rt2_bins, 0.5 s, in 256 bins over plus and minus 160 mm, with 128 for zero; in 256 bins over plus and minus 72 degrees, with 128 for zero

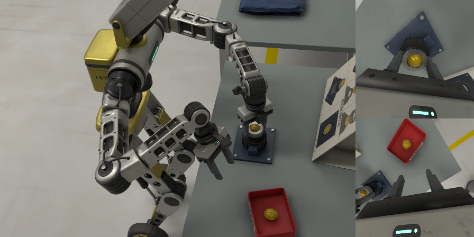R 419 -366 188, 36 -14 -92, -37 -93 0, 57. L 478 -111 85, 0 0 -100, 76 65 0, 58. Base. Camera 596 -1172 1315, -24 64 -73, 97 24 -11

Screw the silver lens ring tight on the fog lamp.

0 128 128 128 128 128 128 122 128 128 128 128 128 138 86 128 128 128
